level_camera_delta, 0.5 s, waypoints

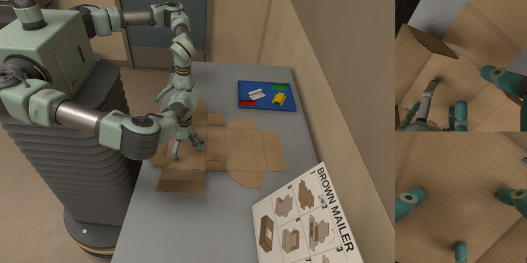R -51 784 668, -1 100 0, -100 -1 4, 100, tips 0 -58 146, 50 29 146, -50 29 147. L -58 669 823, -3 100 0, 44 2 90, 106, tips 0 36 146, 96 -56 128, -31 -18 146. Base. Camera 802, 0 72 70, 100 0 0

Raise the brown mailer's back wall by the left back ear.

R498510498500499499502t500499499i501497501m499506500 L611506499500500497501t500500500i502499499m500500500 B500500500
